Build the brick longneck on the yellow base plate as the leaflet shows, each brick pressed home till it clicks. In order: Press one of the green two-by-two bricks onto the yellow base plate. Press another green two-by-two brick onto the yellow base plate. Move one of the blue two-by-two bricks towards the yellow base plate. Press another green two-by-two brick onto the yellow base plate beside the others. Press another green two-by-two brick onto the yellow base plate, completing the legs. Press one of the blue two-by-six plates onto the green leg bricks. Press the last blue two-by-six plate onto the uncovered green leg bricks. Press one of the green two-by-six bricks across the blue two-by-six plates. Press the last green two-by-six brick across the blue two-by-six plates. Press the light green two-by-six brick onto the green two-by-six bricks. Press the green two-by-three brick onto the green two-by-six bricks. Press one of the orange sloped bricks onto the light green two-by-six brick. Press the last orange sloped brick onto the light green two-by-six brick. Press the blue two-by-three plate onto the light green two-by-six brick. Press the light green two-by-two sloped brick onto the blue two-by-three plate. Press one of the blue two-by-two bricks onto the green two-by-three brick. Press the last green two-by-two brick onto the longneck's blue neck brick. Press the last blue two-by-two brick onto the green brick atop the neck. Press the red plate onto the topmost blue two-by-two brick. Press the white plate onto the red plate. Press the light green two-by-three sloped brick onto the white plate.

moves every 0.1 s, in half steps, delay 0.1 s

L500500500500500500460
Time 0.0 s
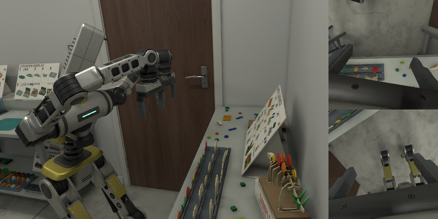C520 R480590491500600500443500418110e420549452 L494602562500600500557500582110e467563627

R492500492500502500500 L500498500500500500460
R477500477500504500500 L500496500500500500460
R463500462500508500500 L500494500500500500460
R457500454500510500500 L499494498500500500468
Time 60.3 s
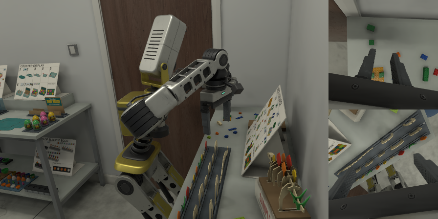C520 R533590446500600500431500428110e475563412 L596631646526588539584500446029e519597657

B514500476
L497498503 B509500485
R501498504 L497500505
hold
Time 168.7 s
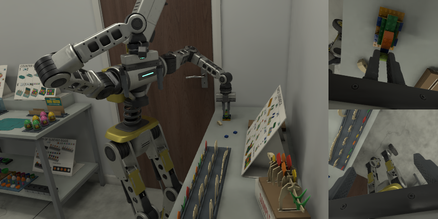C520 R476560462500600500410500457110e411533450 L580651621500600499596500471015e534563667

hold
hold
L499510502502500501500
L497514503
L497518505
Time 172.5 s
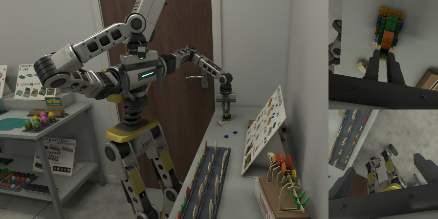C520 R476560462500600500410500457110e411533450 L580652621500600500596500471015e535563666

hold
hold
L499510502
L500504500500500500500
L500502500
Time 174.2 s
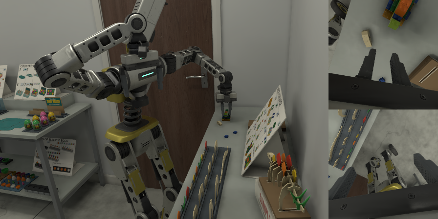C520 R476560462500600500410500457110e411533450 L576646604500600499600500500029e540564663

L476508397500432500500
L476510397500432500500
L475514399501436502500e571506417
L478520409501446502500
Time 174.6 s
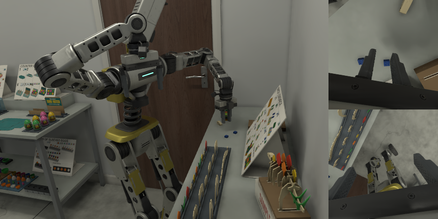C520 R476560462500600500410500457110e411533450 L571648581500600500588500547029e556566649

L484524424500456500500
L486530448498468501500
L492530471498480501500
L497518488500490500500
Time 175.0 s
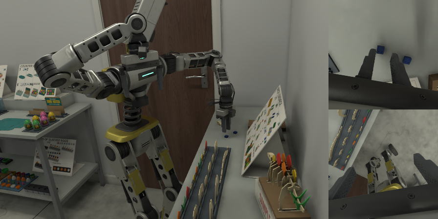C520 R476560462500600500410500457110e411533450 L567654567500600500571500570029e566568633

L499506496
hold
hold
L500514500
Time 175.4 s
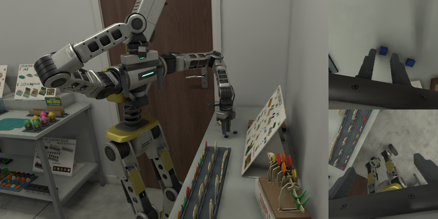C520 R476560462500600500410500457110e411533450 L567655566500600500569500572029e567570631

L500526500
L500526500498500501500
L500516500
L500510500
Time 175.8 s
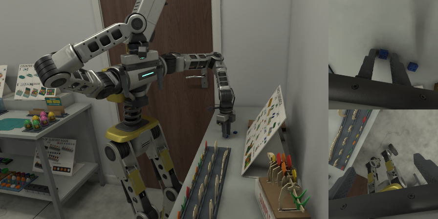C520 R476560462500600500410500457110e411533450 L567659566500600500569500572029e567571630

L500506500499500498471
hold
hold
hold
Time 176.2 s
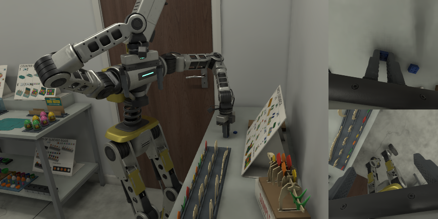C520 R476560462500600500410500457110e411533450 L567661566500600499569500572014e567572630

L500496500
L502482506500496500500
L504468515500486500500
L511464541501470502500
L518466566501454502500
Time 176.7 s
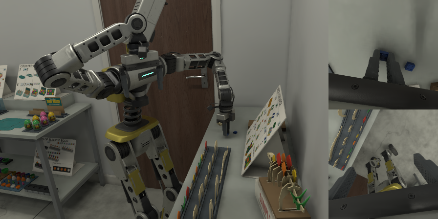C520 R476560462500600500410500457110e411533450 L568658567501600499568500574014e566570633

L519472578500440500500
L520478582502434499500
L519480578500432500500
L518482574500432500500
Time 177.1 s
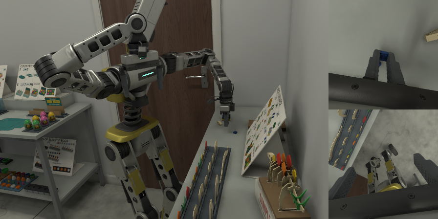C520 R476560462500600500410500457110e411533450 L572651583500600500530500595014e557567648

L518484574500434500500
L519486571500434500500
L519486570501432502500
Re500500500 L519486570502432501500e453498533
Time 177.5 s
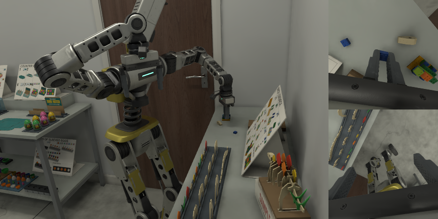C520 R476560462500600500410500457110e411533450 L575647599501600499481501598014e546564659

L518488574502432499500e451502532
L518490574500432500500
L519492578500434500500
L522492581500436500500
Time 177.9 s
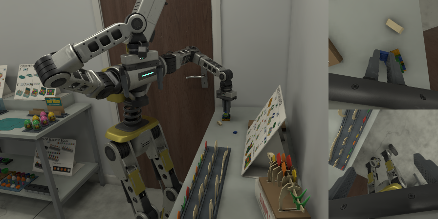C520 R476560462500600500410500457110e411533450 L579644615500600500435500576014e536564666

L519500580500440500500
L518508574502448499500e475502513
L513518555502462499500e488504507
L508522531500474500500e499502502
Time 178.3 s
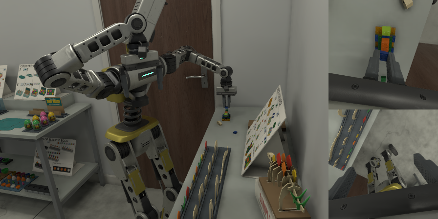C520 R476560462500600500409500457110e411533450 L583644631500600500408500540014e528563670

L505518511e506500498
Le504500499
L500502500502500499500
hold
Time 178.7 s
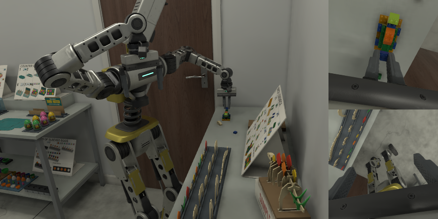C520 R476560462500600500410500457110e411533450 L585648635500600500404500529014e528563669

L500500500500500500500
L500500500
L500502500
L496508501
L494514500500498500500
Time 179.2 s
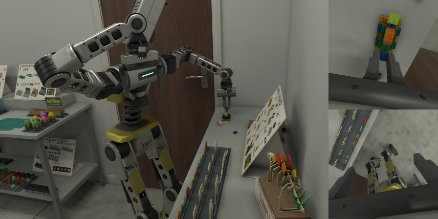C520 R476560462500600500410500457110e411533450 L585648635500600500404500529014e528563669

L496514499
L500512500
L501512502
L500510500
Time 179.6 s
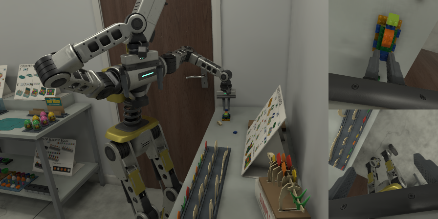C520 R476560462500600500410500457110e411533450 L584651636500600500404500528014e529563669

L499506498
hold
hold
L498510499
L498514499
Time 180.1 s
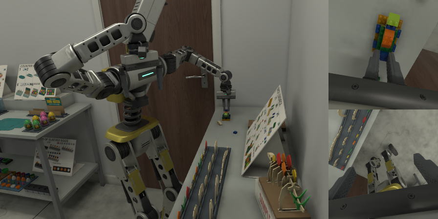C520 R476560462500600500410500457110e411533450 L584652636500600501404500528014e529563669

L496518499501500502500
L496518499
hold
hold
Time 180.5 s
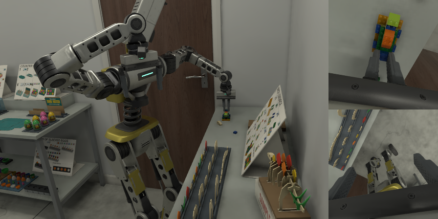C520 R476560462500600500410500457110e411533450 L584652636501600501404501528014e530563669

L498510499
L500502500
L500502500498500501500
L500502500498500501510
L499502498500502500507
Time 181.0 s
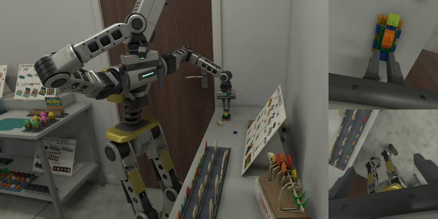C520 R476560462500600500409500457110e411533450 L584652636500600500404500528014e530563669

hold
L500498500500500500500
L500496500
L501482502
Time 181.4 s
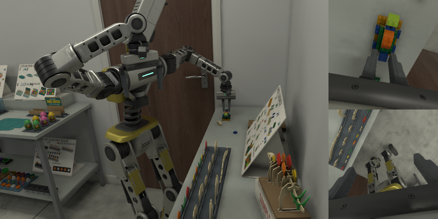C520 R476560462500600500410500457110e411533450 L584652635500600500404500529021e530563669

L503470510500500500508
L509474533500502500500e478502512
L516488558e480504510
L521502577500504500500e487502506
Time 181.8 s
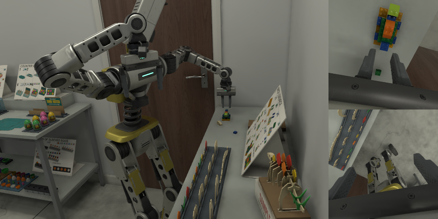C520 R476560462500600500410500457110e411533450 L585647640500600500404500529029e527563670

L520510584500504500500e493502504
L518520574500504500500e500506500
Re498496501 L516528560
L510532537e515504494
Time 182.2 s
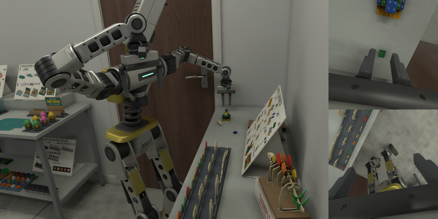C520 R476560462500600500409500457110e411533450 L589650656500600500405500532029e525564671

L505532517e511508495
L502520506502502499500
hold
L500500500500500500500
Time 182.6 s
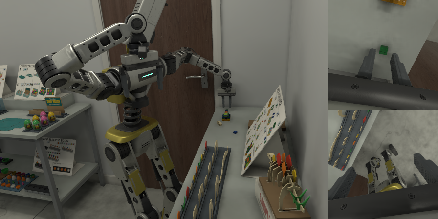C520 R476560462500600500409500457110e411533451 L590655660500600501405500533029e528565670

hold
hold
L499514498
L499524496
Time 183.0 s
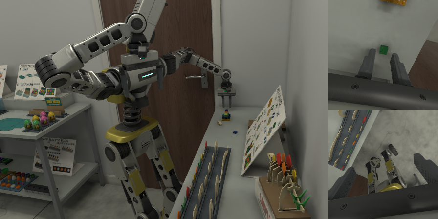C520 R476560462500600500410500457110e411533451 L590655660500600500405500532029e528565670

L499524498
L500518500
L500512500
hold
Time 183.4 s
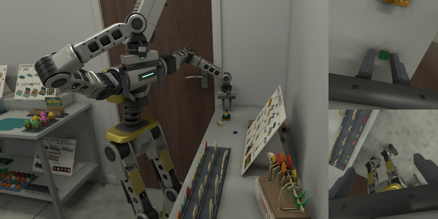C520 R476560462500600500410500457110e411533451 L590660660500600500405500532029e530565669

hold
L500500500500498500470
hold
hold
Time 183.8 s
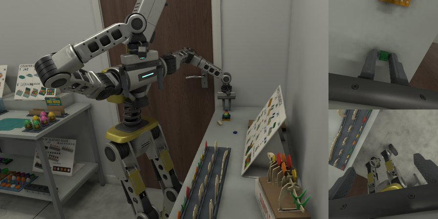C520 R476560462500600500410500457110e411533451 L590661660500600500405500532015e531565668

hold
L499498498
L498484494
L496468486
L490456470
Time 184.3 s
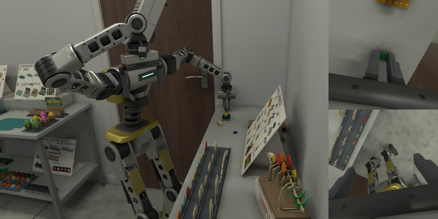C520 R476560462500600500410500457110e411533451 L590658659500600500405500532014e530565669

L486448448500498500500
L484444434
L483444428498498501500e485498506
L481456430498496501500e493502504
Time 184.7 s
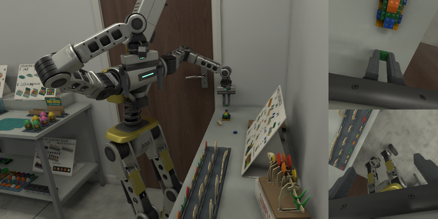C520 R476560462500600500410500457110e411533451 L587647647501600501405500531014e526563671

L485474438e504502499
L491502457
L494522477
L495520491
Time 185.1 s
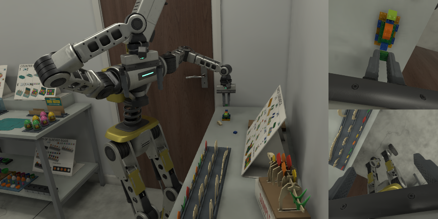C520 R476560462500600500410500457110e410532451 L584644636500600500404500529014e525563671

L499508498
hold
hold
L500506500
L500514500
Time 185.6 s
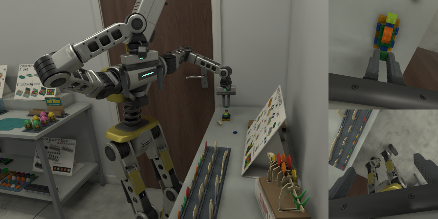C520 R476560462500600500410500457110e410532451 L584645635500600500404500529014e527563670

L501516502
L500512500
L500510500
L500510500
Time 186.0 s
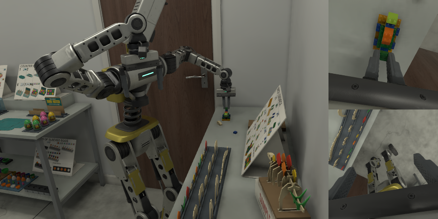C520 R476560462500600500410500457110e410532451 L584648636500600500404500529014e528563670

L500508500
hold
hold
L498510501501500502500
L496516501
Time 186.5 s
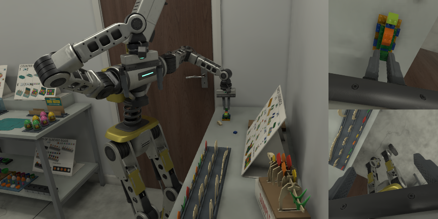C520 R476560462500600500410500457110e410532451 L584649636501600500404501529014e528563670

L496518501
L494518500501500502500
hold
hold
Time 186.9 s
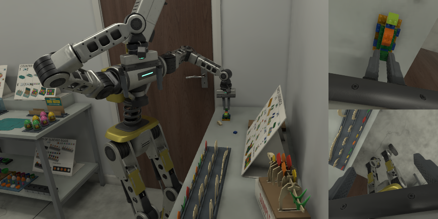C520 R476560462500600500410500457110e410532451 L584649636501600500404501529014e529563669

L496510501
L498504501
L500502500500500500500
L500502500500500500510
L500502500500500500507
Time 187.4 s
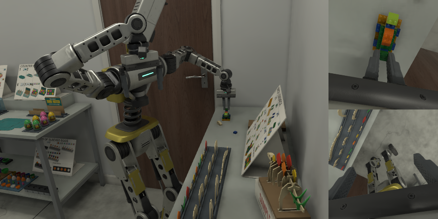C520 R476560462500600500409500457110e410532451 L584649636500600500404500529014e529563669

hold
hold
hold
hold
L500498500
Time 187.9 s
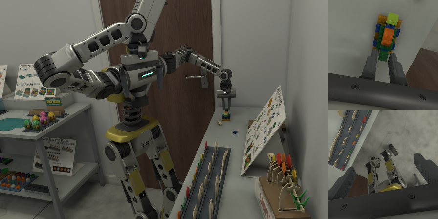C520 R476560462500600500410500457110e410532451 L584650635500600500404500529021e529563669

L498482494500502500500
L499468480500504500508
L498474447500510500500
L498490416500518500500
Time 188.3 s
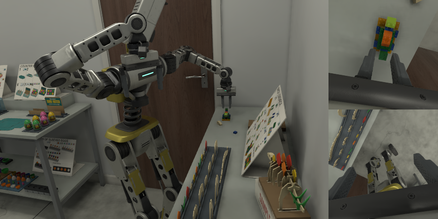C520 R476560462500600500410500457110e410532451 L584645632501600500405500531029e528563670

L495502398500524500500
L495506389500528500500
L495508388500530500500
L495510389498532501500
